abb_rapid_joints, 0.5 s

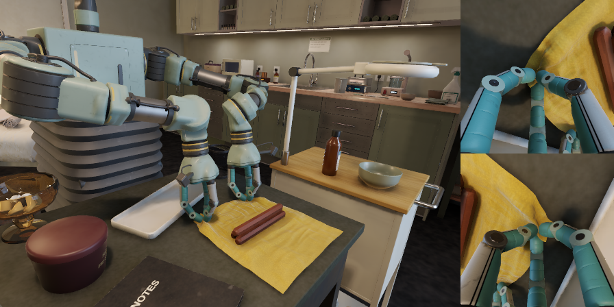R joints 85 7 -101 89 -135 92 59, 520 32 766, 21 0 -98, -98 1 -21, 4, tips 0 -8 147, 10 5 146, -10 5 146. L joints 75 40 -87 106 -144 98 36, 523 193 767, 21 0 -98, 98 -1 21, 4, tips 0 7 148, 11 -5 147, -10 -5 147. Torso joints 273. Base. Camera 940 -354 1114, -63 71 -31, 73 68 5
T_ROB_R: MoveAbsJ [84.6,7.4,-100.9,89.0,-134.9,91.8,58.5], vmax, fine, tool0;
T_ROB_R: g_MoveTo 4.1;
T_ROB_R: Set_thumb [0.0,-8.3,146.8];
T_ROB_R: Set_index [9.9,5.2,146.1];
T_ROB_R: Set_middle [-9.7,4.7,146.3];
T_ROB_L: MoveAbsJ [75.1,40.4,-87.2,105.7,-144.0,98.0,36.3], vmax, fine, tool0;
T_ROB_L: g_MoveTo 3.8;
T_ROB_L: Set_thumb [0.0,6.6,147.7];
T_ROB_L: Set_index [11.0,-5.1,146.6];
T_ROB_L: Set_middle [-9.7,-5.1,146.6];
Set_torso [272.9];
Set_base [0.0,0.0,0.0];

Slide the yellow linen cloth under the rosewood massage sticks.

T_ROB_R: MoveAbsJ [84.3,7.3,-101.2,88.6,-135.0,91.7,58.3], vmax, fine, tool0;
T_ROB_R: g_MoveTo 0.0;
T_ROB_R: Set_thumb [0.0,-4.1,146.4];
T_ROB_R: Set_index [8.2,5.0,146.9];
T_ROB_R: Set_middle [-1.1,0.7,146.7];
T_ROB_L: MoveAbsJ [74.7,40.4,-87.3,105.2,-144.1,97.6,36.2], vmax, fine, tool0;
T_ROB_L: g_MoveTo 0.0;
T_ROB_L: Set_thumb [0.0,-7.4,141.7];
T_ROB_L: Set_index [-2.6,2.1,139.7];
T_ROB_L: Set_middle [3.6,2.0,139.6];
